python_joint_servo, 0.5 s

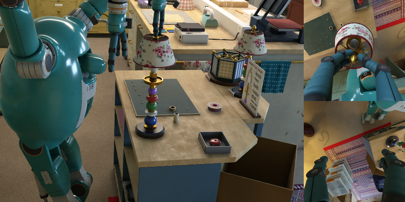R joints 12 147 14 103 -31 90 112, 308 -315 1248, 0 0 -100, 0 100 0, 126, tips 0 -75 146, 12 74 147, -12 74 147. L joints 134 59 -89 95 -51 97 -30, 386 114 1234, 0 0 -100, -7 -100 0, 11, tips 0 15 145, 12 -10 146, -12 -17 146. Torso joints 485. Base. Camera 542 -1457 1651, -9 90 -42, 99 13 6
right.servo_j([0.211, 2.558, 0.246, 1.802, -0.546, 1.578, 1.963])
right.gripper.move(0.126)
right.move_thumb(0.000, -0.075, 0.146)
right.move_index(0.012, 0.074, 0.147)
right.move_middle(-0.012, 0.074, 0.147)
left.servo_j([2.333, 1.037, -1.550, 1.662, -0.888, 1.696, -0.530])
left.gripper.move(0.011)
left.move_thumb(0.000, 0.015, 0.145)
left.move_index(0.012, -0.010, 0.146)
left.move_middle(-0.012, -0.017, 0.146)
torso.move(0.485)
base.move(0.000, 0.000, 0.000)

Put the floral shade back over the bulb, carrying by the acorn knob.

right.servo_j([0.208, 2.558, 0.246, 1.803, -0.546, 1.577, 1.962])
left.servo_j([2.267, 1.053, -1.584, 1.786, -0.944, 1.575, -0.488])
left.gripper.move(0.000)
left.move_thumb(0.000, 0.004, 0.141)
left.move_index(0.012, -0.002, 0.143)
left.move_middle(-0.012, -0.007, 0.142)
